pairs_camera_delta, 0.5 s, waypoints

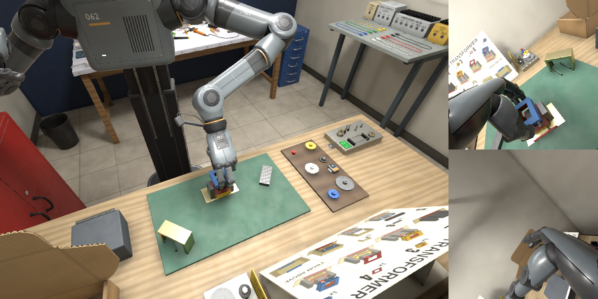R -430 -97 430, 86 43 -28, -51 74 -44, 96, tips 17 -13 122, 29 106 123, 6 107 125, -18 107 121. L -13 75 694, 2 70 71, -39 -65 66, 52, tips 16 -13 124, 27 -82 125, 6 -82 124, -14 -42 56. Base. Camera 637, -3 -70 -71

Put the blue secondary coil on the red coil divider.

R: position x=+0 y=+0 z=+0 | L: position x=-1 y=+4 z=+0 rotation rx=-0.1 ry=-0.3 rz=+0.4 grip=-14 thumb thumb_x=+1 thumb_y=-20 thumb_z=-3 index index_x=-1 index_y=+11 index_z=-1 middle middle_x=+0 middle_y=+10 middle_z=-2 ring ring_x=+0 ring_y=+0 ring_z=+0 | base forward=+0 left=+0 turn_left=+0.0
